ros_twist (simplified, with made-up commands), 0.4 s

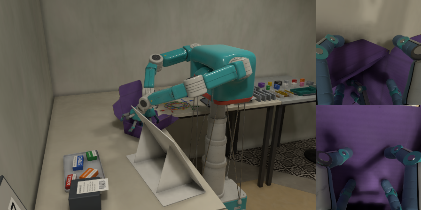R 467 1 835, 0 0 -100, 10 100 0, 66, tips 0 -40 123, 40 0 123, 0 40 123, -39 0 123. L 590 47 898, 33 -56 -76, 91 -5 42, 112, tips 0 54 123, 54 0 123, 0 -71 123, -54 0 123. Base. Camera 888 1508 1538, -28 -90 -34, -95 31 -1

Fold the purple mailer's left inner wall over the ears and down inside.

right_twist: {linear: {x: 0.000, y: 0.000, z: 0.000}, angular: {x: 0.00, y: 0.00, z: 0.00}}
right_gripper: {position: 0.068}
right_thumb: {thumb_x: 0.000, thumb_y: 0.000, thumb_z: 0.000}
right_index: {index_x: 0.000, index_y: 0.000, index_z: 0.000}
right_middle: {middle_x: 0.000, middle_y: 0.000, middle_z: 0.000}
right_ring: {ring_x: 0.000, ring_y: 0.000, ring_z: 0.000}
left_twist: {linear: {x: -0.018, y: 0.029, z: 0.079}, angular: {x: 0.27, y: 0.16, z: 0.02}}
left_gripper: {position: 0.100}
left_thumb: {thumb_x: 0.000, thumb_y: -0.003, thumb_z: 0.000}
left_index: {index_x: -0.014, index_y: 0.000, index_z: 0.000}
left_middle: {middle_x: 0.000, middle_y: 0.017, middle_z: 0.000}
left_ring: {ring_x: 0.015, ring_y: 0.000, ring_z: 0.000}
cmd_vel: {linear: {x: 0.000, y: 0.000}, angular: {z: 0.000}}
